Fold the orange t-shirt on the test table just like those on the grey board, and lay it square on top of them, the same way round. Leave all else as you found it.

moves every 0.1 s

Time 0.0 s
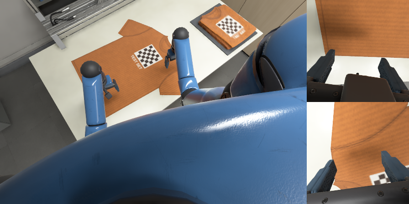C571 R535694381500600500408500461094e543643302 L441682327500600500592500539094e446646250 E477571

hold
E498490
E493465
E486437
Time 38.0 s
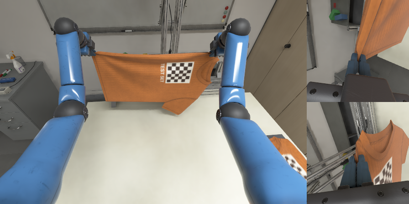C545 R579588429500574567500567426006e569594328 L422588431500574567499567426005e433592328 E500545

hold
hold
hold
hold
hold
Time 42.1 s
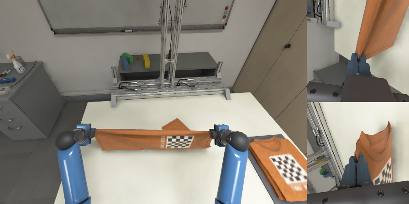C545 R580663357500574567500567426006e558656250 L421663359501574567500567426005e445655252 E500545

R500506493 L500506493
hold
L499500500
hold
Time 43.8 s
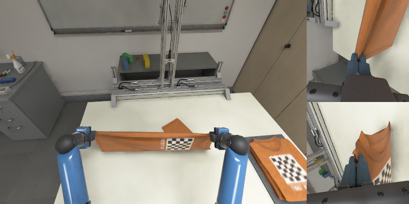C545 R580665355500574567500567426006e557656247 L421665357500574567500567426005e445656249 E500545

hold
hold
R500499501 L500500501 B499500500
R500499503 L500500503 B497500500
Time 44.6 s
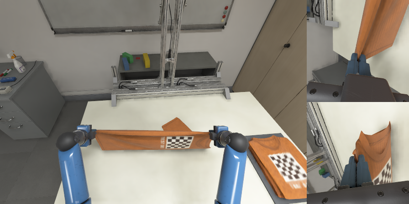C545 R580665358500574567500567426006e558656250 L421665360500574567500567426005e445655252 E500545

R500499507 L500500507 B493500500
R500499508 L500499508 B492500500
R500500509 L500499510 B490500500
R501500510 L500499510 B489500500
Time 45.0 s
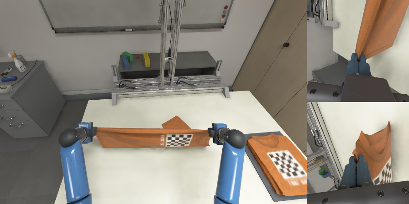C545 R580665362500574567500567426006e559655253 L421665364500574567500567426005e444655255 E500545

R501498510 L499499510 B489500500
R500499510 L499499511 B489500500
R500500512 L500500512 B488500500
R500500514 L500500513 B487500500
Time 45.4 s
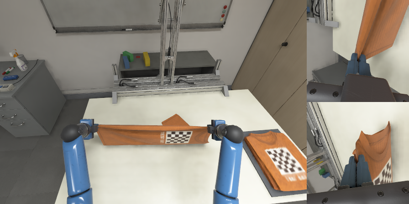C545 R580665367500574567500567426006e560655258 L421665369500574567500567426005e443654260 E500545

R500499513 L499499513 B486500500
R501499513 L499499513 B485500500
R501499514 L500498514 B485500500
R500499515 L500499514 B485500500
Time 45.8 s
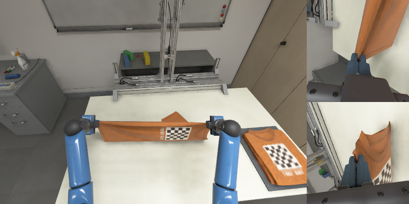C545 R580665374500574567500567426006e561653264 L421665376500574567500567426005e441653266 E500545

R500499515 L500499516 B484500500
R500499516 L500500516 B484500500
R500499515 L499499515 B484500500
R500499515 L499499516 B484500500
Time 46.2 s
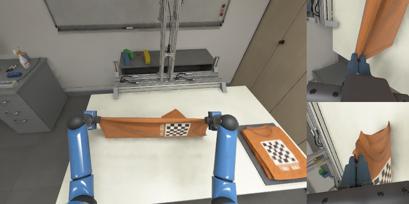C545 R580665381500574567500567426006e562652270 L421665383500574567500567426005e440651272 E500545

R501499516 L500499516 B483500500
R501499516 L500499516 B483500500
R500499516 L500500516 B483500500
R500500516 L499499516 B484500500
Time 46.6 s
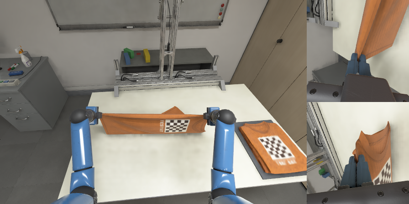C545 R580665389500574567500567426006e563649276 L421665390501574567500567426005e439649278 E500545

R500500516 L499499516 B484500500
R500499516 L500499516 B484500500
R500499516 L500500515 B483500500
R501499515 L500500515 B484500500
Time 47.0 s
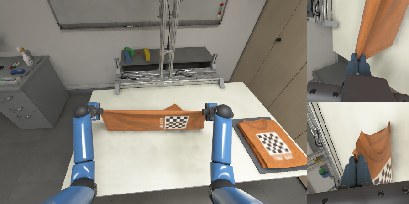C545 R580665396500574567500567426006e564647282 L421665397500574567500567426005e438646284 E500545

R501499514 L500498515 B485500500
R500499514 L500499514 B485500500
R500500514 L499500514 B485500500
R501499513 L499499513 B486500500
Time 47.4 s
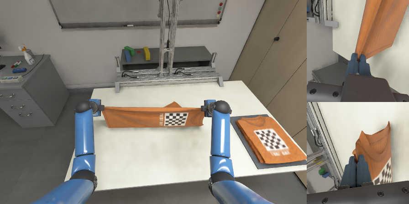C545 R580665402500574567500567426006e565644288 L421665404500574567500567426005e438643289 E500545

R501499513 L500499513 B487500500
R500499512 L500499512 B487500500
R500499511 L499499511 B488500500
R500499511 L499499511 B489500500
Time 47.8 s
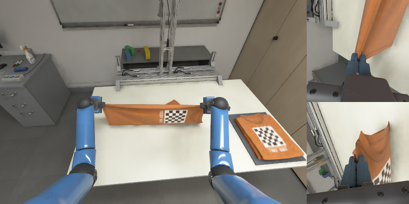C545 R580665408500574567500567426006e565641293 L421665410500574567500567426005e437640294 E500545

R500500510 L500499510 B490500500
R500500509 L500500509 B490500500
R500499508 L500500508 B491500500
R501498507 L500499507 B492500500
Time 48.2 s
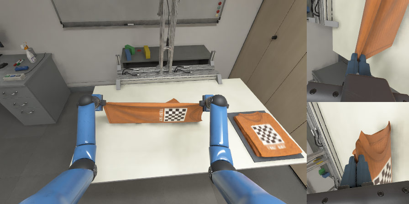C545 R580665412500574567500567426006e566638296 L421665414500574567500567426005e437637297 E500545

R501499506 L499499506 B493500500
R500500506 L499499506 B494500500
R500499505 L500500505 B495500500
R500500504 L500500504 B497500500
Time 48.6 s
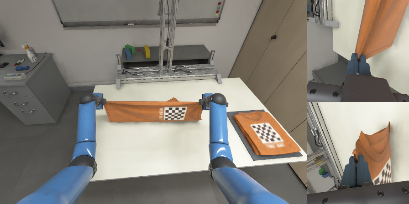C545 R580665415500574567500567426006e566637298 L421665416500574567500567426005e436635299 E500545

B498500500
R501500501 L500499502 B498500500
L500499501
hold
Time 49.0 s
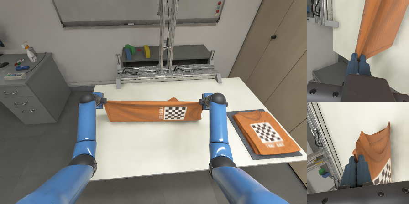C545 R580665415500574567500567426006e566636298 L421665417500574567500567426005e436635300 E500545

R500499500
hold
hold
hold
hold
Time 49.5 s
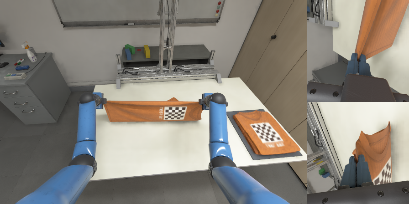C545 R580665415500574567500567426006e566636298 L421665417500574567500567426005e436635300 E500545

hold
hold
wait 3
R500504495 L500504495
R500509489 L500508490
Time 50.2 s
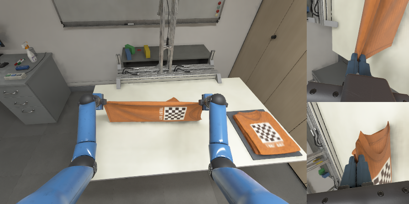C545 R580666414500574567500567426006e566637297 L421667415500574567500567426005e436635299 E500545

R500511486 L499510487
R500510486 L499511486
R500512486 L499512485
R500513485 L499514484
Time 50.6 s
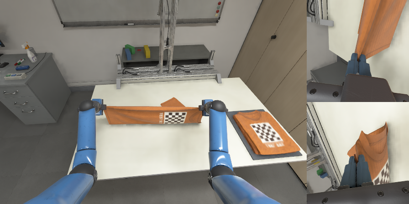C545 R580672408500574567500567426006e565641292 L421672409500574567500567426005e437640293 E500545

R500515484 L499515484
R500515483 L499515483
R500516482 L499516482
R500516481 L499516482
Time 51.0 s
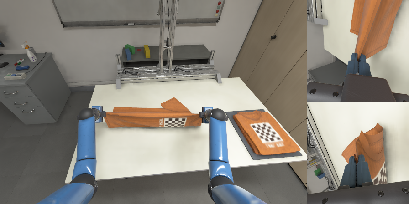C545 R580679400500574567500567426006e564646284 L421679402500574567500567426005e438645285 E500545

R500517480 L499517481
R500518480 L499518480
R500519480 L500519480499500500500
R501519480 L500518480
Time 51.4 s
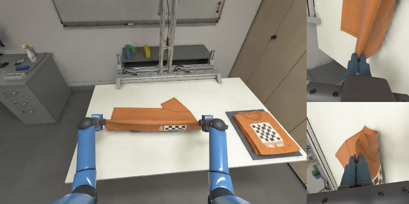C545 R580687391500574567500567426006e563650275 L421687393501574567500567426005e439649277 E500545

R501519479 L499519479
R500519479 L499520479
R500519479 L500519479
R500519479 L500519479
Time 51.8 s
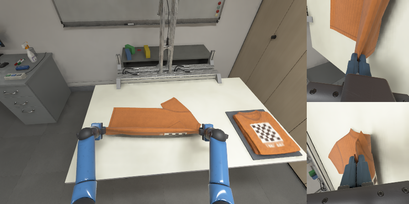C545 R580696382500574567500567426006e561653266 L421696383501575567500567425005e441652268 E500545

R500518479 L500518479
R501518479 L500518479
R501519479 L500518479
R500518479 L499518479
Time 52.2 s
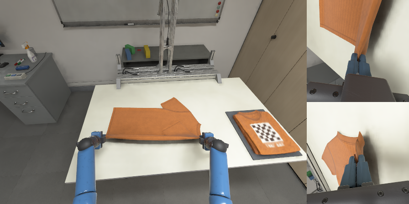C545 R580705372500574567500567426006e559655257 L421704374501574567500567426005e443654259 E500545

R500517480 L499518479
R500516480 L500516480
R500514480 L500514481
R500512480 L499512481
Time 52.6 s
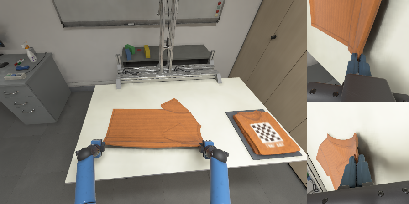C545 R580711363500574567500567426006e557656249 L421711365501575567500567425005e445655252 E500545

R500510481 L500510481
R500508481 L500508481
R501506482 L500506481
R501505482 L500505482
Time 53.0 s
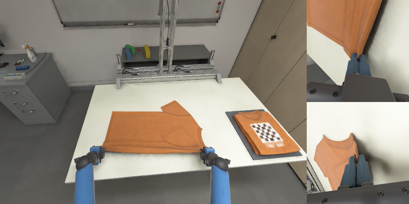C545 R580715355500574567500567426006e555656242 L421715357501575567500567425005e447656245 E500545

R500504483 L499504483
R500504485 L499504485
R500502492 L500502492
L500500498
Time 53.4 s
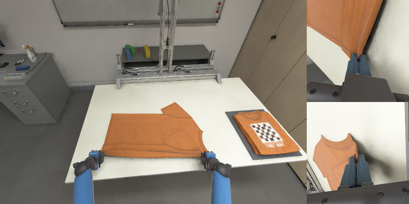C545 R580716350500574567500567426006e554656237 L421716352501574567500567426005e449656240 E500545

hold
R500500500
hold
hold
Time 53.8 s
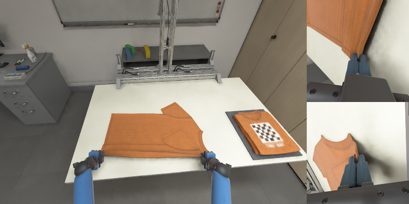C545 R580716350500574567500567426006e553656237 L421716352501575567500567425005e449656240 E500545

hold
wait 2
R501500500500500500518 L500500500500500500519
hold
hold
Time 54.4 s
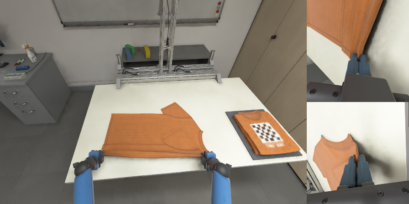C545 R580716350500574567500567426015e554656237 L421716352501575567500567425008e449656240 E500545

hold
hold
hold
R500499498 L500499498
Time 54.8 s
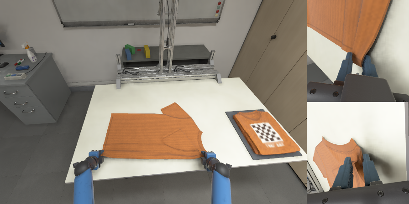C545 R580716350500574567500567426024e554656237 L421716352501575567500567425024e449656240 E500545

R501498491 L499499491
R501498485 L498498484
R501496482 L498496481
R501494481499501500500 L498494482
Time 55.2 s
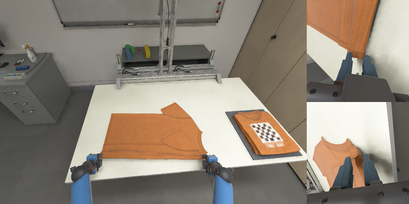C545 R580715343500574567500567426024e551655232 L420715345501575567500567425024e451656235 E500545

R501492482497501500500 L498492482497500501500
R500490484495500500505 L498489484495500501505
R500488489493500500500 L498488489494500500500
R500487494492500500500 L499487494493500500500
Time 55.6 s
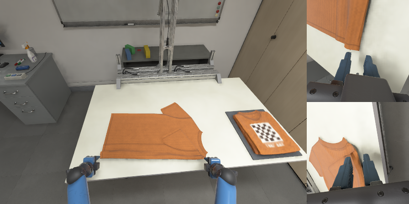C545 R580710337501580560500560420025e549655228 L419710339500579561499561421029e453655231 E500545

R500487497492500500500 L500487497491500500500
R500487499491500500503 L500487498490500500503
R500487500491500500500 L500487499491500500500
R499488499491500501503 L500488500491500500503
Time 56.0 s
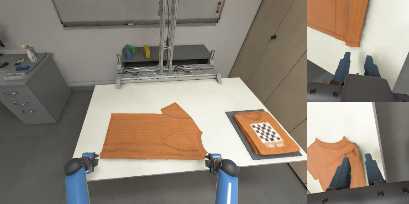C545 R580704336501587549499549413035e551655232 L419704338500587549500549413035e451656235 E500545

R499488500491500501500 L500488500492500500500
R499489500492500500500 L500489500493500500500
R499490500494500500500 L500490501493500500500
R499491500495500500500 L500492500494500500500
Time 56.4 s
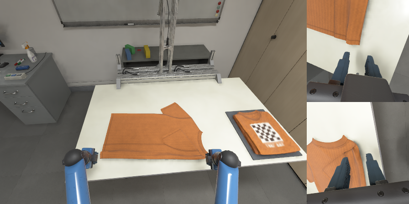C545 R580699336500592539499539408035e554656238 L419699338500592539500539408035e448656241 E500545

R499495501497500500500 L500495500
R500499500499500500505 L500499500499500500505
L500500500
R500500500
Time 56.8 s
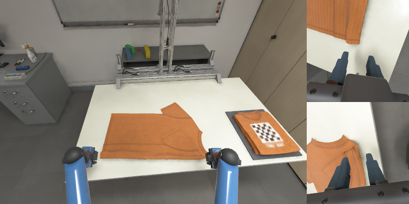C545 R580699336500593538499538407040e554656239 L419699338499593538500538407040e448656242 E500545

L500500500500500500497
R500499500500500500497
hold
R500500500
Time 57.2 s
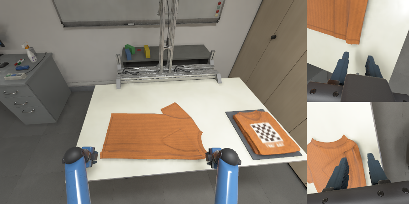C545 R580699336500593538499538407038e554656239 L419699338499593538500538407037e448656242 E500545

R500500500500500500507
hold
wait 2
R499500501
R499501501 L500500501
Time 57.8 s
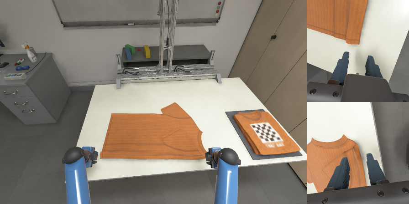C545 R580699337500593538499538407037e554656239 L419699338499593538500538407037e448656242 E500545

hold
hold
hold
B502500501
B506499503
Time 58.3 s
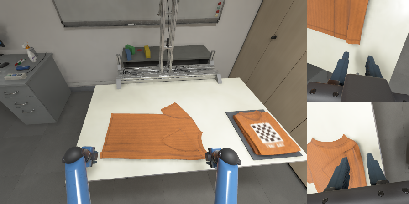C544 R580699337500593538499538407037e554656240 L419699339499593538500538407037e448656243 E500545

B511498505
B517498508
B522497511
B527496513
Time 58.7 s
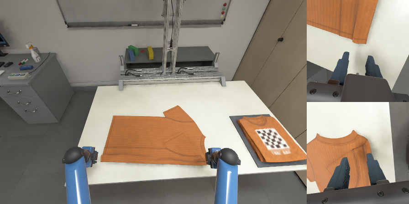C544 R580699337500593538499538407037e554656238 L419699339499593538500538407037e448656242 E500545

B531496514
B534496516
B536496517
B538496518
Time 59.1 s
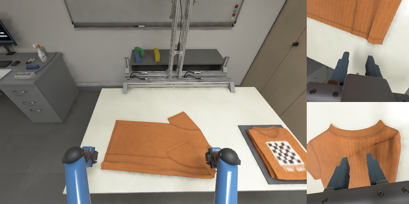C545 R580699337500593538499538407037e554656237 L419699339499593538500538407037e447656241 E500545

B539495519
B539495519
B538495518
B537495518
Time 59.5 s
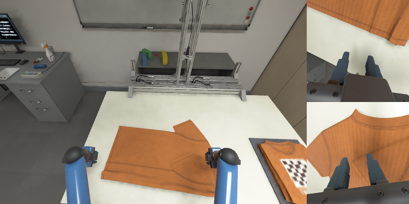C545 R580699337500593538499538407037e554656237 L419699338499593538500538407037e447656241 E500545

B535496517
B532496515
B528496513
B523497511
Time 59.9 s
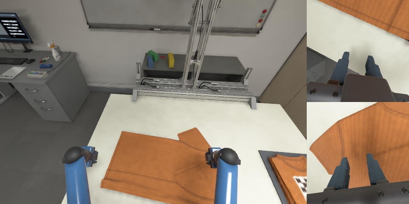C545 R580699336500593537499537407037e554656237 L419699338499593537500537407037e448656241 E500545

B518498509
B513498507
B507499504
hold
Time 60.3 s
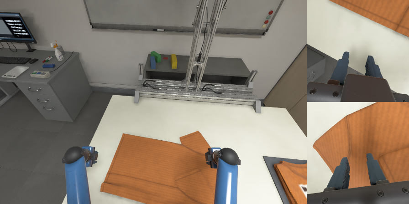C545 R580699336500593537499537407037e554656239 L419699338499593537500537407037e448656242 E500545

hold
R500497507499501500500 L505497506499501500500
R500496516497502500504 L510496514497502500504
R501497521495502501500 L513497520495502501500
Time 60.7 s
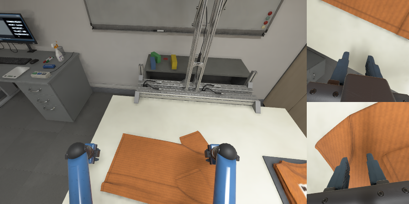C544 R580698342501594535497535406038e556656245 L422698343500594535498535406037e447656247 E500545

R501497524494502501500 L514497522494502501500
R500495526494503500500 L516495523494503500500
R500493526495503500500 L516494523495503500500
R500493527495503501500 L517493525495503500500
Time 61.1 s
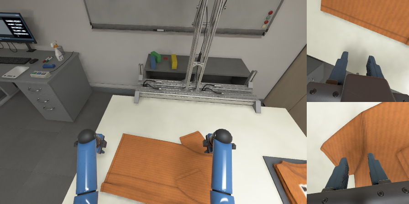C545 R580696353501596526493526404041e560654259 L429696353500596526493526404041e444654259 E500545

R501493529494503501500 L518493526494504500500
R501493531493503501500 L519493527493504501500
R500493532493504501500 L520494528493503501500
R500493531494504501500 L519493528494503500500
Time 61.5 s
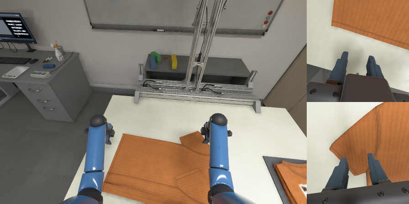C545 R580693367501599516487516402041e563649278 L437693365500599516488516402041e444650275 E500545

R501493529494503501505 L518493526494504500505
R501493527494503500500 L517493525494504500500
R500493527494503500500 L517493524494503500500
R500494526495502501500 L516494523495502500500
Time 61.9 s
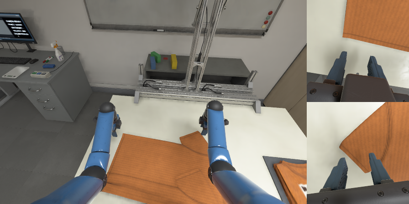C545 R580690380501600506483506402046e565639295 L445690377501600506483506402046e446642292 E500545

R500494524496502501500 L515495521495502501500
R500494520496502500500 L513494518496503501500
R500495517497502500500 L511494515497503500500
R500497509 L505497508
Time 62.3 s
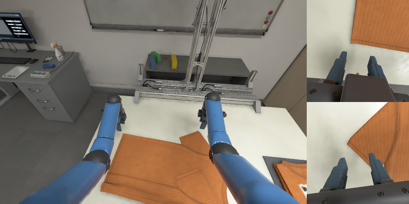C545 R580688388500600500480500402046e567627308 L450688384500600500479500402046e449633303 E500545

R500498502499501500503 L501499502500500500503
R500499499500500500500 L500499499
hold
R500500500 L500500500500500500495
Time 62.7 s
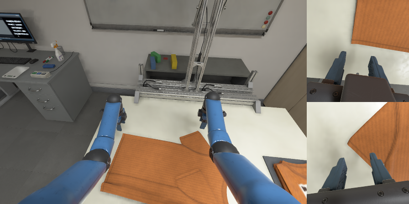C545 R580688388500600500480500402049e567626309 L451688384500600500479500402049e449632304 E500545

R500500501500500500495 L500500500
hold
hold
R500499499500500500505
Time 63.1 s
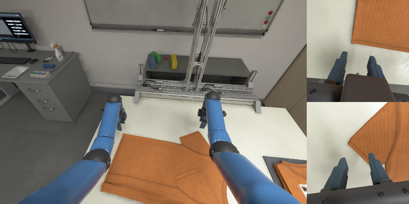C545 R580688388500600500480500402044e567626309 L451688384500600500479500402044e449632304 E500545

hold
hold
R500505500e500505500 L500504500e500504500
R500513500e500513500 L500512500e500512501
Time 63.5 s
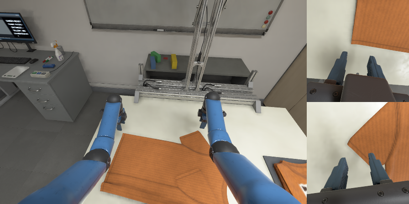C545 R580689388500600500480500402044e567625309 L451689384500600500479500402044e449631304 E500545

R500520500e500519500 L500520500e500519500
R500524500e500520500 L500525500e500520500
R500524500e500519500 L500524500e500519500
R500520500e500519500 L500520500e500519500
